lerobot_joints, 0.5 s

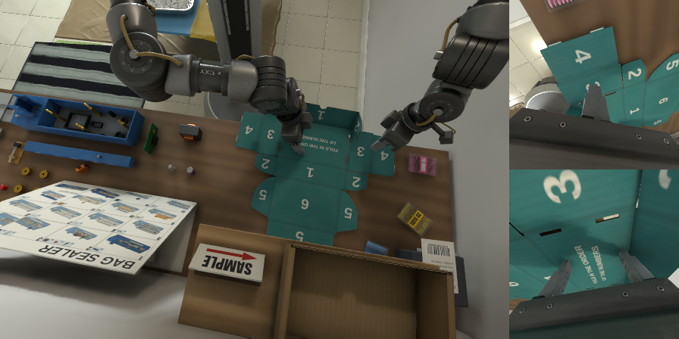R joints 77 3 -92 81 -61 -18 97, 542 85 798, 19 36 -91, -90 44 -1, 84. L joints 100 29 -127 76 -48 22 -3, 633 266 836, 7 -22 -97, 56 -80 22, 0. Torso joints 684. Base. Camera 781 -104 1456, -26 3 -97, 23 97 -3
{"right_j1.pos": 76.8, "right_j2.pos": 2.6, "right_j3.pos": -91.9, "right_j4.pos": 81.2, "right_j5.pos": -61.0, "right_j6.pos": -18.0, "right_j7.pos": 97.4, "right_grip.pos": 76, "left_j1.pos": 100.0, "left_j2.pos": 28.9, "left_j3.pos": -126.8, "left_j4.pos": 75.5, "left_j5.pos": -47.8, "left_j6.pos": 21.5, "left_j7.pos": -2.9, "left_grip.pos": 0, "t1.pos": 683.6, "forward.pos": 0.0, "left.pos": 0.0, "turn_left.pos": 0.0}

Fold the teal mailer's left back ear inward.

{"right_j1.pos": 78.7, "right_j2.pos": -0.9, "right_j3.pos": -96.5, "right_j4.pos": 87.7, "right_j5.pos": -64.2, "right_j6.pos": -32.9, "right_j7.pos": 103.8, "right_grip.pos": 76, "left_j1.pos": 93.3, "left_j2.pos": 25.4, "left_j3.pos": -127.2, "left_j4.pos": 57.0, "left_j5.pos": -32.4, "left_j6.pos": 30.2, "left_j7.pos": -50.9, "left_grip.pos": 0, "t1.pos": 681.9, "forward.pos": 0.1, "left.pos": 0.0, "turn_left.pos": 0.0}
